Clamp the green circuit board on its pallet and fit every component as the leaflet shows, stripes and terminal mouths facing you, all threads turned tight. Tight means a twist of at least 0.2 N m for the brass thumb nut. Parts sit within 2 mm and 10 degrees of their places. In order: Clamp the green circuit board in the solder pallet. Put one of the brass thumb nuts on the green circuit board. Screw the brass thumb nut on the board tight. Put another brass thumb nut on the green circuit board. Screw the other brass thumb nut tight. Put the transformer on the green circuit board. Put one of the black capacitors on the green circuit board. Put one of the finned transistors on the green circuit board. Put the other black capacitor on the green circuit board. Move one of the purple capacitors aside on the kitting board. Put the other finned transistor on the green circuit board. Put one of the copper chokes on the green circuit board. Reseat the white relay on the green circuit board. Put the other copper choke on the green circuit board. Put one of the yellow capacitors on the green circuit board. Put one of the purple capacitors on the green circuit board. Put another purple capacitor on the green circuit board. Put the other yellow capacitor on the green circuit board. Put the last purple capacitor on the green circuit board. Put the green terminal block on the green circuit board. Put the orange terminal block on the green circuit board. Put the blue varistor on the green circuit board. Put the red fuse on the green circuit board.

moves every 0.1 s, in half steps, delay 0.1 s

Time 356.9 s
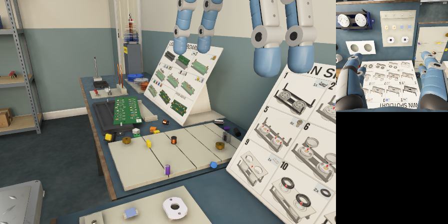C522 R519502311499600500460500592126t518426647i518574647m482574647r482426647e441405271

hold
B500504505
B500513518
B500525536
B501537552
B502544562
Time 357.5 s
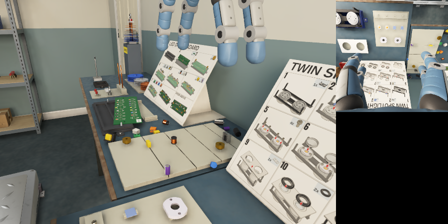C522 R508502332499600500452500588126t518426647i518574647m482574647r482426647e434405285

B504547566
B506545564
B507539556
B507529543
B505517526
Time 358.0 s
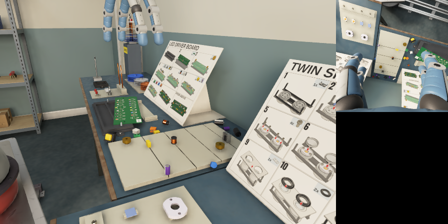C522 R479502379500600499434500575126t518426647i518574647m482574647r482426647e417405317

hold
hold
hold
hold
hold
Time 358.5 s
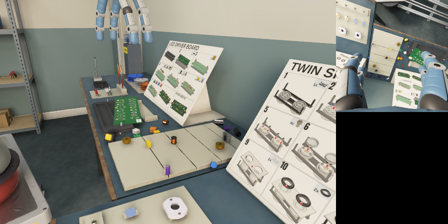C522 R477502382499600500433500574126t518426647i518574647m482574647r482426647e416405319

hold
B501501502
B503507511
B505518526
B509529542
B514537555
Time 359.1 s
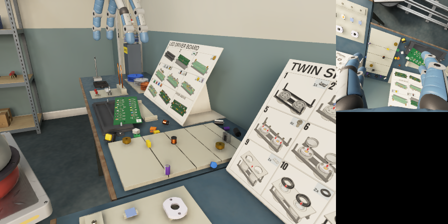C522 R472502389499600500431500572126t518426647i518574647m482574647r482426647e413405324

B518543564
B522547571
B525547573
B527545572
B527541568
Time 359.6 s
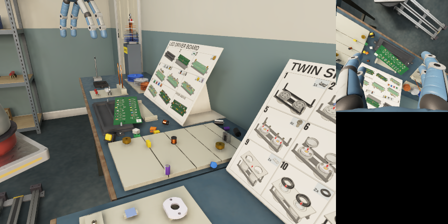C522 R428502439500600499414500552126t518426647i518574647m482574647r482426647e386405364

B525534560
B522526549
B516518535
B509510520
hold
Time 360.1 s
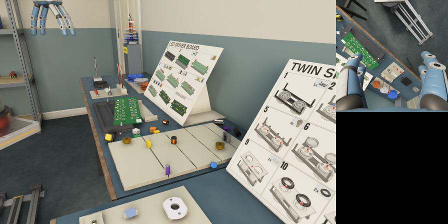C522 R394502467500600499406500535126t518426647i518574647m482574647r482426647e369405384

hold
hold
hold
hold
R501504502
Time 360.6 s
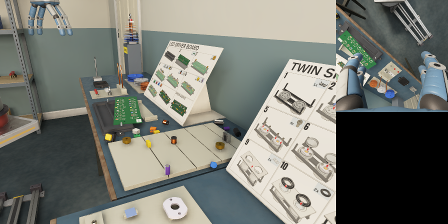C522 R394502468500600499406500535126t518426647i518574647m482574647r482426647e369405384

R501516502e501516502
R501532502e501534502
R501542502e502544499
R500536500e499542498
R499526498e499530496
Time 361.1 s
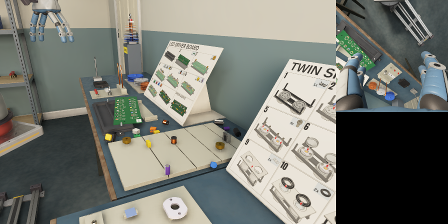C522 R394510468500600499406500535126t518426647i518574647m482574647r482426647e369412384

R499510496
hold
hold
R500502500
hold
R509500495t500503500i500497500m500497500r500503500
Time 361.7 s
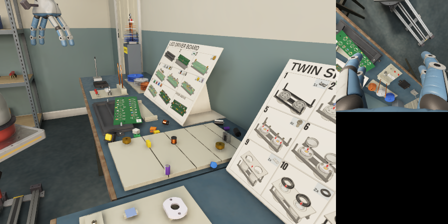C522 R394512468500600499406500535126t518426647i518574647m482574647r482426647e369414384

R532500487502502499500t500506500i500494500m500494500r500506500
R560500477505502496500t500509500i500491500m500491500r500509500
R586500467509496493500t500508500i500496500m500496500r500503500
R605500460512488490500t500505501i500491502m500491502r500509502
R616500455513480486500t500496500i500501500m500501500r500499500
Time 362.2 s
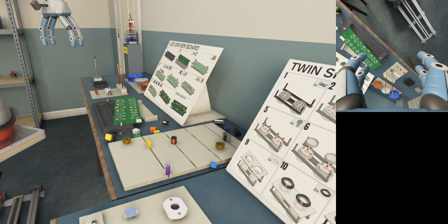C522 R411512461503600506405501532111t518437647i518564647m482564647r482435647e366414381

R621502451509472481500t500498499i500498499m500498499r500502499
R621506451504464478500t500502499i500499498m500499498r500501498
R617524456499458482500t500504500i500499500m500499500r500501500
R600556465490452488500t500516502i500479502m500479502r500522502
R576588474484448496500t500501500i500499500m500499500r500501500
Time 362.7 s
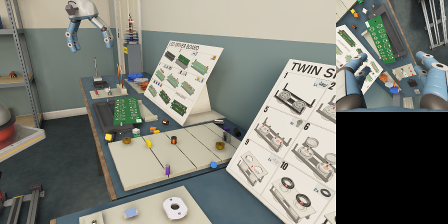C522 R442517450512599512401513498101t518441647i518558648m482558648r482442648e369414388

R544608487483446505500t500507501i500488501m500488501r500512501
R520614496482452511500t500494498i500510498m500510498r500490498
R506604500485464513500t500496499
R501586502489476512500
R501568502t500498500
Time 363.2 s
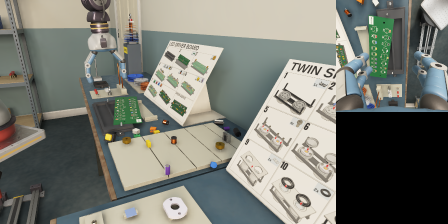C522 R447544448501600501408501461105t518439647i518560647m482560647r482440647e392417406

R500548500
R498524501
hold
R500500500
hold
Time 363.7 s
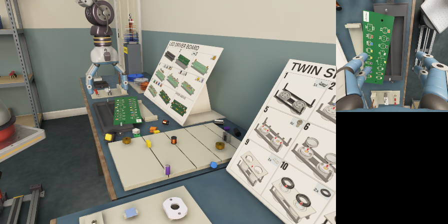C522 R447550448500600500408500460107t518439647i518561646m482561646r482439646e396418409

hold
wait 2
R504516499
R506536498498500501500
R506554498
R502562499
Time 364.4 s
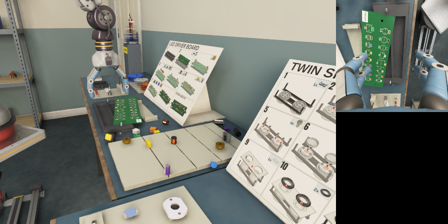C522 R448557448500600500408500460107t518439647i518561646m482561646r482439646e401420412

R500562500
R500554500
R502540499
R500530500
R500516500
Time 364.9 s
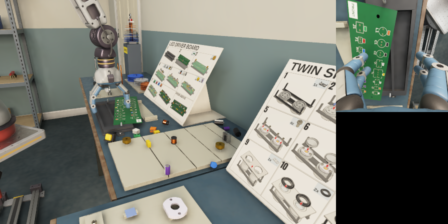C522 R448570448500600500408500460107t518439647i518561646m482561646r482439646e410425419

R500506500
hold
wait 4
R504494507500510500500
R510490514502524499500
R511490518502544499500
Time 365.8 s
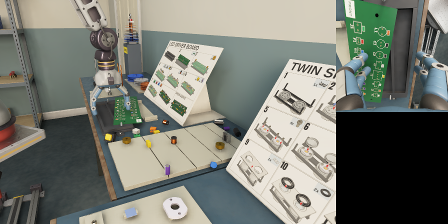C522 R448570449500600500407500463107t518439647i518561646m482561646r482439646e410426420

R511492516502560499500
R509494516502570499500
R510496514502574499500
R510498514500576500500
R510498512500576500500
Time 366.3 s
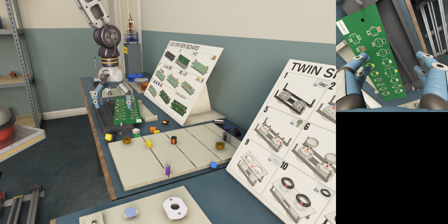C522 R452568453501600501403501522107t518439647i518561646m482561646r482439646e410426421

R508500512501576502500
R508500512502576501500
R508500512502576499500
R507498510500578500500
R507500510501578502500
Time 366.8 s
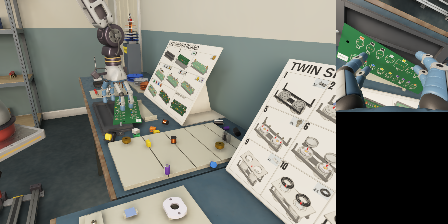C522 R453568456501600500435500576107t518439647i518561646m482561646r482439646e411427422

R508500512501576502500
R508500512500576500500
R507500510500576500500
R507500510500576500500
R510500512502576501500
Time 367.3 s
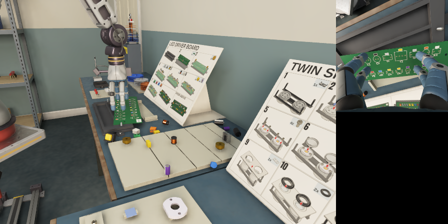C522 R456568459500600499506501600107t518439647i518561646m482561646r482439646e413428424

R508500512502576499500
R508500512500578500500
R508500514500576500500
R510500512501576502500
R510500512500570500500
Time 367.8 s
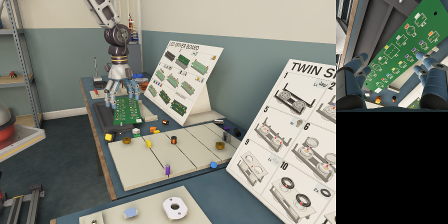C522 R458568463500600500569500572107t518439647i518561646m482561646r482439646e414430426

R510500512500564500500
R508500512502554499500
R507500510502546499500
R507500510500536500500
R505500509500526500500
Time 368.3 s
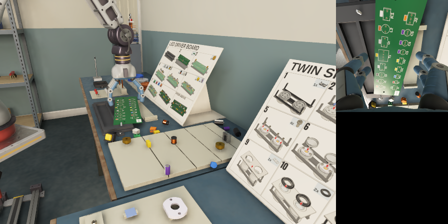C522 R460568466500600500596500528107t518439647i518561646m482561646r482439646e416431428

hold
R500500500500504500500
hold
hold
hold
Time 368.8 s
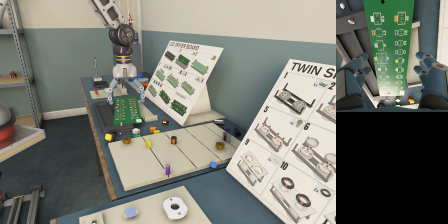C522 R460568467500600500598500520107t518439647i518561646m482561646r482439646e416431428

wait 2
R500504500
R498510501
R498516501
R498520501
R500520500
R501520502
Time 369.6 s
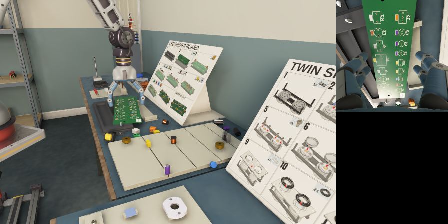C522 R460571467500600500598500520107t518439647i518561646m482561646r482439646e418433430

R500516500
R500510500
R502504499
hold
R502502501
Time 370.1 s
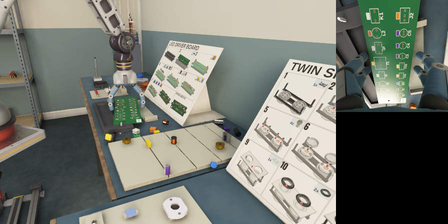C522 R460574467500600500598500520107t518439647i518561646m482561646r482439646e419434431

hold
R500502500
R500502500
R500504500
R500504500
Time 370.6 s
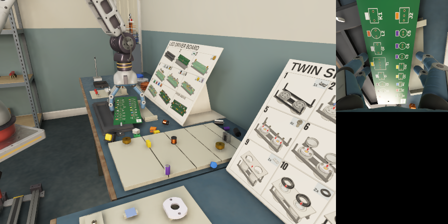C522 R461575467500600500598500520107t518439647i518561646m482561646r482439646e420435431

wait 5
R499502498
hold
hold
hold
Rt500506500i500496500m500496500r500504500
Rt500507500i500494500m500494500r500505500
Rr500505500
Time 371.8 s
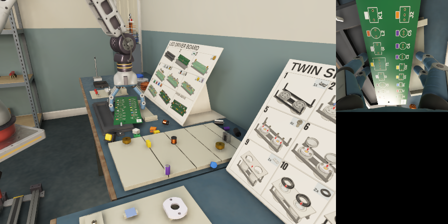C522 R460575467500600500598501520102t518441647i518559646m482559646r482440646e420435431

Ri500496500m500496500r500505500
Rt500500501i500495501m500495501r500505501
Rt500504501i500489501m500490501r500510501
Rt500506501i500488501m500489501r500511502
Ri500490501
Ri500491501m500491501r500512502
Rr500512501
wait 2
R498484499501498498500
R495468495501492498500
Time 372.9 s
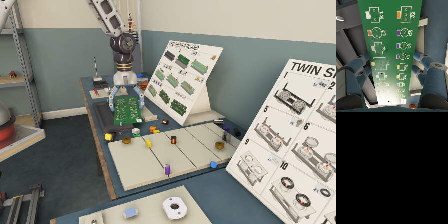C522 R460575467499600499598501520096t518443647i518555647m482555647r482443647e419434431

R485464490500472500500
R474472482500448500500
R464482475500432500500
R459490472500424500500
R460498470498420501500
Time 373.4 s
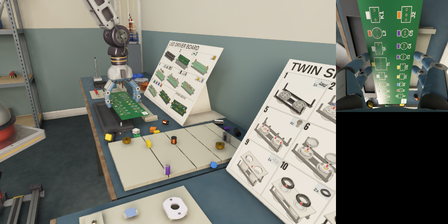C522 R454568462500600500582500557096t518443647i518555647m482555647r482443647e412428425

R462498469498420501500
R467500470498420501500
R471500473500420500500
R476500474500420500500
R481498476500420500500
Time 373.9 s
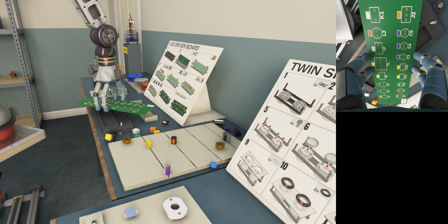C522 R445568454500600500522500597096t518443647i518555647m482555647r482443647e407425421

R488498480498420501500
R493500483498420501500
R500500485500420500500
R505500488500420500500
R506500490499418498500
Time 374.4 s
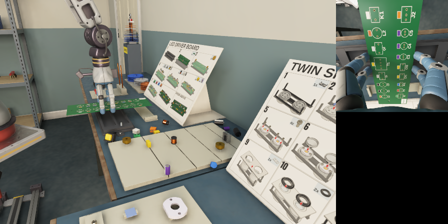C522 R443568449500600500451500587096t518443647i518555647m482555647r482443647e406424419

R506500492499418498500
R509498493498420501500
R511500495498420501500
R511500495500420500500
R512502497500422500500
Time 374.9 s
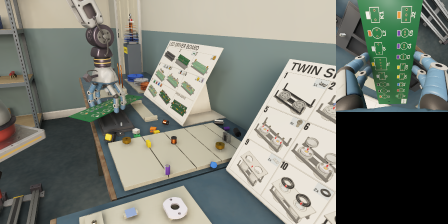C522 R445568448500600499405500531096t518443647i518555647m482555647r482443647e408424418

R510502499499428498500
R509504502499434498500
R507506502500444500500
R507506502500456500500
R504506501500470500500
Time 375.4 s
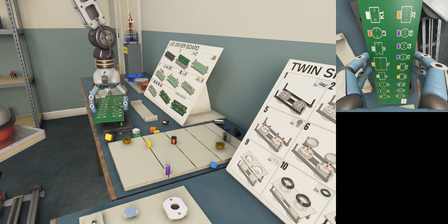C522 R448569448500600500404500472096t518443647i518555647m482555647r482443647e410425419

R502508499500480500500
R500506500500490500500
hold
hold
hold
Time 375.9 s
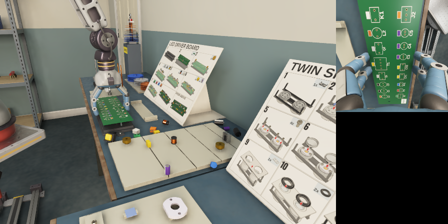C522 R448571448500600500408500460096t518443647i518555647m482555647r482443647e411426419

hold
R500500500502498501500
R498502499
R498504499
R500504500
R500504500
R500504500
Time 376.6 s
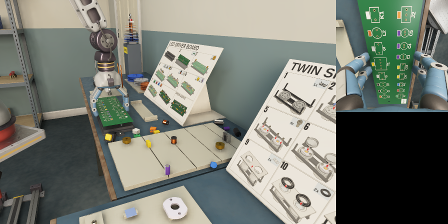C522 R448571448499600501409500459096t518443647i518555647m482555647r482443647e411426420

hold
R500502500
hold
R500502500
hold
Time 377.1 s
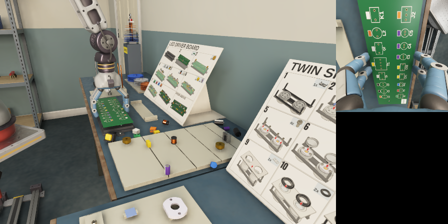C522 R448572448499600501409500459096t518443647i518555647m482555647r482443647e412426420

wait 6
R500500500
R500502500
hold
R500502500
hold
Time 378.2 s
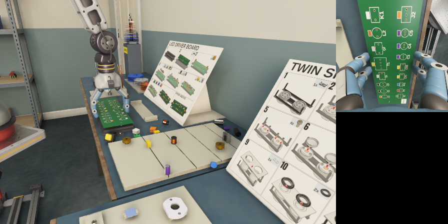C522 R448573448499600501409500459096t518443647i518555647m482555647r482443647e412427420

hold
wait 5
R500502500
R500504500
R500504500
R500504500
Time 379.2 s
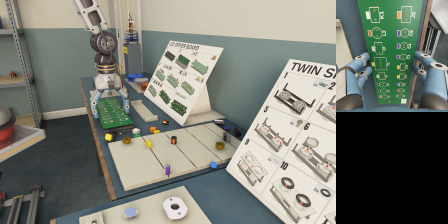C522 R448573448499600501409500459096t518443647i518555647m482555647r482443647e413427421

R500504500
R500504500
hold
R500502500
hold
